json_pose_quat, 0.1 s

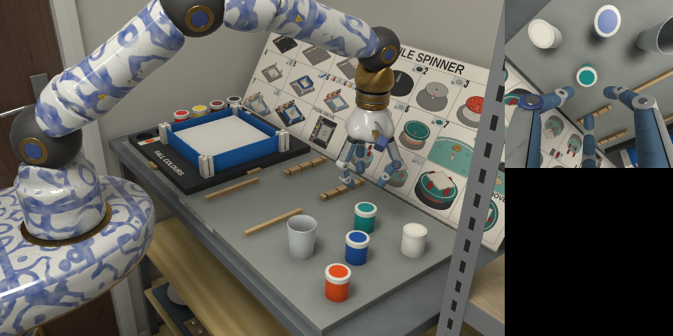R 571 -234 127, -1 1 -100, -45 89 1, 51, tips 0 -33 147, 29 17 147, -29 17 146. Base. Camera -85 -847 644, 47 73 -49, 83 -56 -3
{"arm": {"position": [0.571, -0.234, 0.127], "rotation": [0.003, 0.234, -0.972, -0.006], "gripper": 0.051, "thumb": [0.000, -0.033, 0.147], "index": [0.029, 0.017, 0.147], "middle": [-0.029, 0.017, 0.146]}, "base": [0.000, 0.000, 0.000]}

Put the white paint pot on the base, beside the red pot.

{"arm": {"position": [0.579, -0.288, 0.125], "rotation": [0.003, 0.221, -0.975, -0.006]}}
